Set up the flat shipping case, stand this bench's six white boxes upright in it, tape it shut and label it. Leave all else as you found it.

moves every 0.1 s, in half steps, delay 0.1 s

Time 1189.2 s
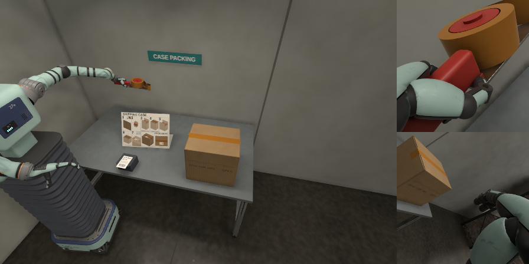C540 R362660368543590497581463545081t513469589i518610589m503610591e277586320 L341688630524597495458505410000t546456586i517464573m504471567e256630578

Lt475475479
Lt475474478i497499469
hold
Lt475475478
L498496498500500500500t475476479
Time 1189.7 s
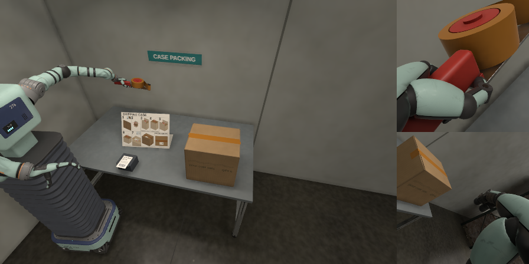C540 R362660367543590497581463545081t513469589i518610589m503610591e277586320 L341688630524597495458506410000t546456586i517464573m505471567e256630578

R498502498e497512496 L498500498t474474477
R497512496e494530489 L498508498t475476479e498516500
R497522494e492546487 L497516496t475475479e496528499
R497530496e492554487 L497522496t475474478e496538501
R497540496e494564487 L497534496t474474477e496546501
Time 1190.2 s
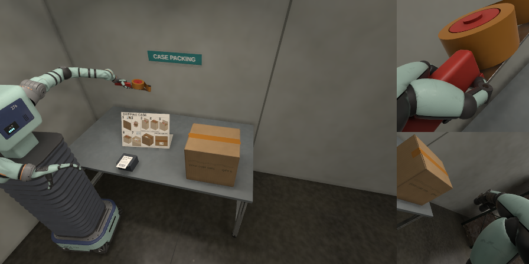C540 R362664367542591497582463545081t513469589i518610589m503610591e276595318 L341693630523597494458505409000t546456586i517464573m504471567e256635578

R497544496e495566487 L500540498t475475478e498550500
R498548498e498566488 L500544498t475476479e500552498
R498544498e499560492 L498538498t474474477e498546500
R497542496e497556493 L498536498t475476479e498544500
R497536496e497552493 L498530498502500498500t475475478e498540500
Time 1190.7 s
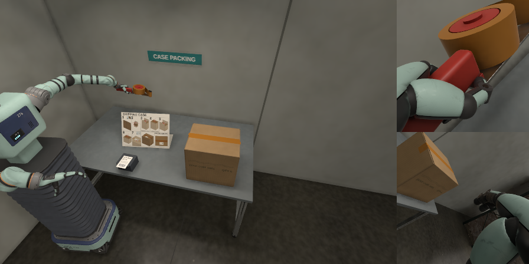C540 R362677368542591497582463545081t513469589i518610589m503610591e275613315 L341706630523597494458505409000t546456586i517464573m505471567e257649577

R497536496e499548494 L498530498e498538500
R497536496e499548496 L497530496t474474477e498538500
R497538496e499552494 L497534496t475475478e498540500
R497538496e499550494 L500532498t475476479e500540500
R498534498e499546496 L498530498t474474477e500538500
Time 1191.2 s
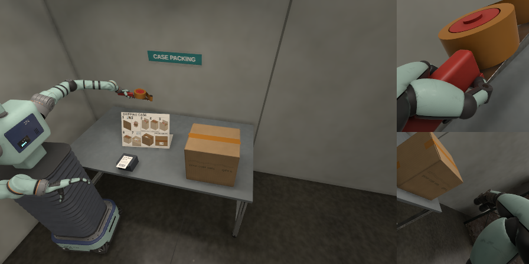C540 R362689367542591497582463545081t513469589i518610589m503610591e275627313 L341717630523597494458505409000t546456586i517464573m505471567e257660577

R498540498500500502500e501552496 L498536498t475476479e500542500
R497542496e499554494 L498536498t475475478e500546500
R497540496e499554494 L498536498e498544498
R498538498e499550494 L498534498t474474477e500542498
R497540496e501550496 L498534498t475475478e500544498
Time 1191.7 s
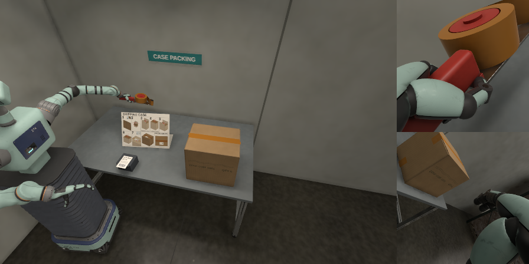C540 R362700367541591497582464545081t513469589i518610589m503610591e274641312 L341729630523597494458505410000t546456586i517464573m505471567e257671577

R497538496e499550494 L498532498t475476479e500544498
R497536496e499548496 L498530498t474474477i498499469e500542498
R497540496e499550496 L497536496t475476479e498548498
R498540498e501552496 L497538496t475475479e498552498
R498536498e497550496 L498532498t475474478e497550496
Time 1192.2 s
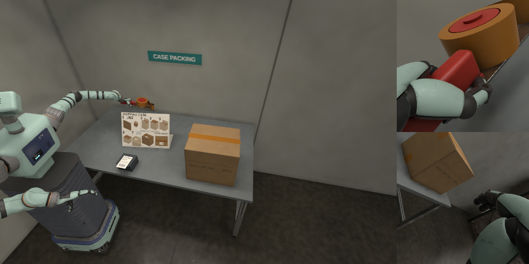C540 R362712367542591497582464545081t513469589i518610589m503610591e274655310 L341741630523597494458505410000t546456586i517464573m505471567e257684577

R497526496e495546497 L498522498t474474477e495546497
R495516497502500498500e493534497 L498512498t475475478e495536497
R495506497e498516498 L498502498t475476479e496522499
R495500497e502504500 L496496499t474474477e498512498
Lt475476479
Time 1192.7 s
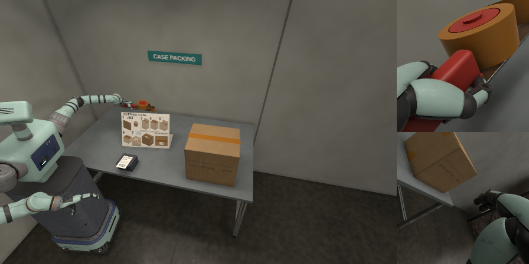C540 R362717367542591498582463544081t513469589i518610589m503610591e272662310 L341746630523597494458505410000t546456586i517464573m505471567e256692576

Lt475475478
hold
Lt474474477m503491474
L499518504t475475478
L499558516503500495500t475476479
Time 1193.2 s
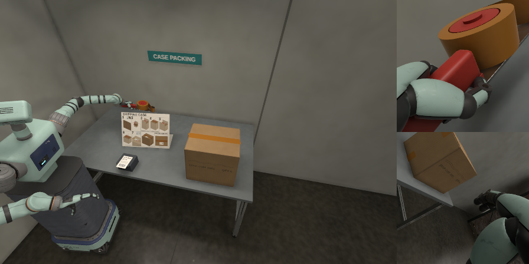C540 R362717367542591498582463544081t513469589i518610589m503610591e273662310 L341747630523597494458505410000t546456586i517464573m505471567e257693576

L499586527503500493500t474474477
L500596531503500493500t475476479m502491474
L500596524t475475479
L500592512t475475478i497499469
L498576502
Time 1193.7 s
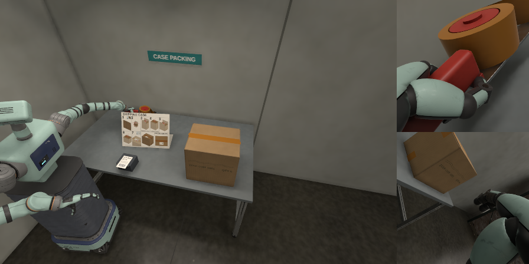C540 R362717367542591498582463545081t513469589i518610589m503610591e273662310 L342772637525597495458506409000t546456586i517464573m505471567e267711572

L498552498
L498528498t475476479
L498510498t474474477
R498498498 Lt475476480
Lt475475479
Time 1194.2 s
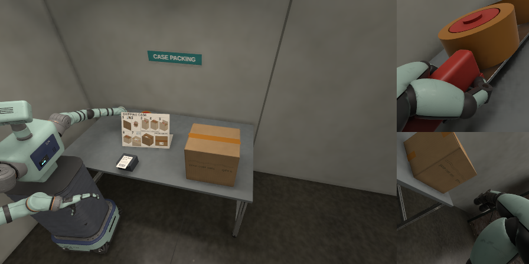C540 R362717367542591498582463544081t513469589i518610589m503610591e273662310 L342783637525597495458507410000t546456586i517464573m505471567e271717570

Lt475475478
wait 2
L498494500t475476479
L498494500502500498500t474474477
L498494500t475476480
Lt475475479
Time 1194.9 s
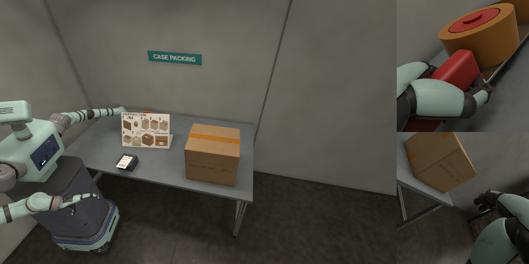C540 R362717367542591498582463544081t513469589i518610589m503610591e273662310 L342783638526597495458507410000t546456586i517464573m505471567e271717570

Lt475475478
Lt488492500i500502482m500498491
Lt485496506i500502492m500497495
Lt482520518i501487516m500488513
Lt472552517i501451525m499461529
Lt467569505i502435516m499433525
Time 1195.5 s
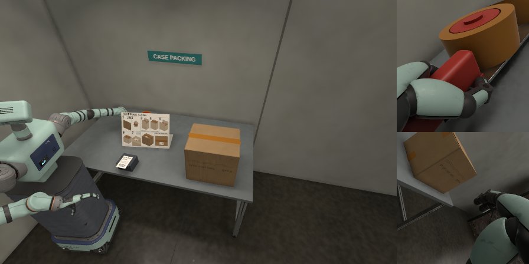C540 R362717367542591498582463544081t513469589i518610589m503610591e273662310 L342783638526596496458507409000t544460592i518458583m505465575e271717570

Lt477556492i501445503m496432511
R498498498 Lt493533486i499471493m501457498
Lt496514489i498486492m501483495
Lt499506494i499492495m502491495
Lt498503497
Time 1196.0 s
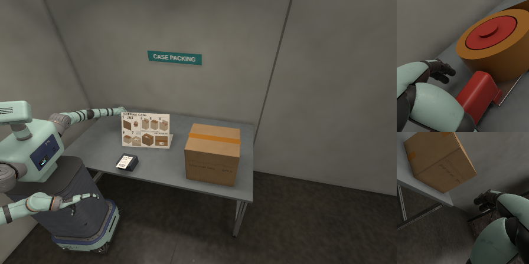C540 R362717367542591498582463544081t513469589i518610589m503610591e273662310 L342783638526596496458508410081t515529591i518393592m503395594e271717570

hold
L498488498t497500499
L498450498t499500499
L498410498
L500394498500502500500
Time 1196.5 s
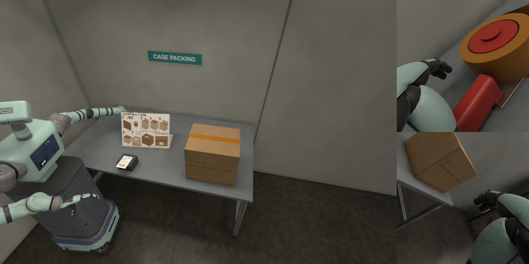C540 R362717367542591498582463544081t513469589i518610589m503610591e273662310 L342776638526596496458508410081t513531589i518390590m504389590e266711573

L504392497502504500500
L511392496504510497500
L520394496504514497500
L528396497506518499500
L534396498507522497500
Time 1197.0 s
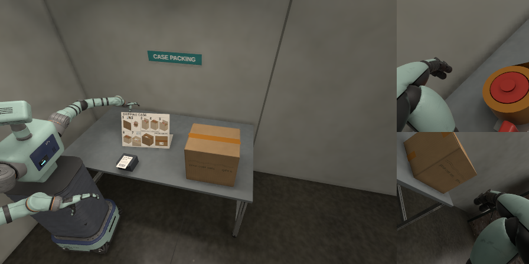C540 R362717367542591498582463544081t513469589i518610589m503610591e273662310 L345747638527596497451511414081t513531589i518390590m504389590e263695576

L536398497507524497500
L536398497507526497500
L536398497507526497500
L536400495509524496500
L533406490509522496500
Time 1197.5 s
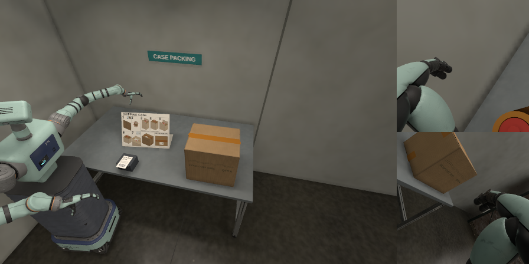C540 R362717367542591498582463544081t513469589i518610589m503610591e273662310 L356720637529596497432519429081t513531589i518390590m504389590e270687577

L527412481507522497500
L523422469507520497500
L517432458507518497500
L510440445506518497500
L506448432504516497500
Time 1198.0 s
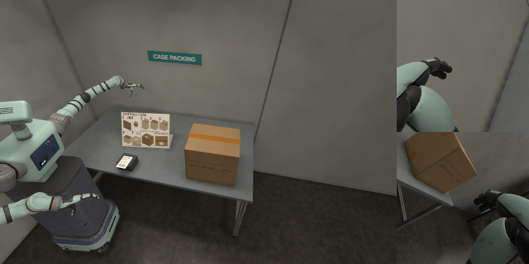C540 R362717367542591498582463544081t513469589i518610589m503610591e273662310 L363699629531595499421526445081t513531589i518390590m504389590e272681577

L499460421504514497500
L493470410504512499500
L490476402502510500500
L489480396502510498500
L487482395502510498500
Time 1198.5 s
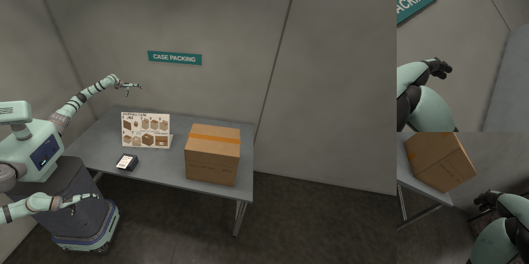C540 R362717367542591498582463544081t513469589i518610589m503610591e273662310 L363690606533594499415529456081t513531589i518390590m504389590e262685577

L487482395502510500500
L488482394500510500500
L488482394500512500500
L486482393502512500500
L486484393502510500500
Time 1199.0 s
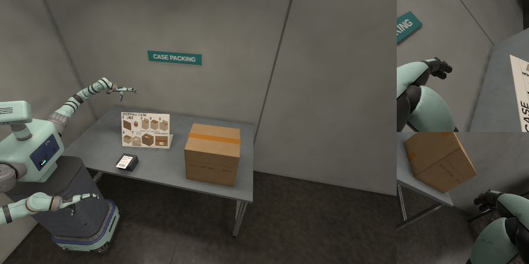C540 R362717367542591498582463544081t513469589i518610589m503610591e273662310 L360686577534594499412532465081t513531589i518390590m504389590e258685577

L488482394500510500500
L488482403500510500500
L491490439500506500500
L496496478
hold
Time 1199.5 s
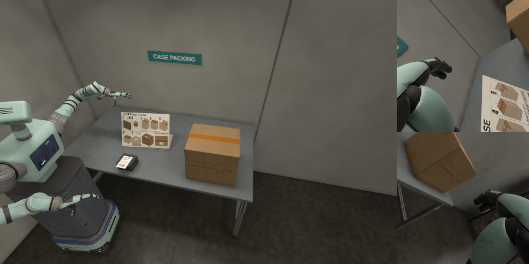C540 R362718367542591498582463544081t513469589i518610589m503610591e273662310 L357682555534594499410533472081t513531589i518390590m504389590e260681577

hold
hold
hold
L498498498
L498500498
hold
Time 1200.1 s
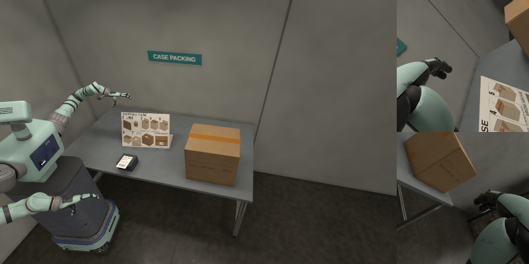C540 R362717367542591498582463544081t513469589i518610589m503610591e273662310 L357683555534594499410532472081t513531589i518390590m504389590e260681577

hold
hold
B499498505
B496492518
B492484535
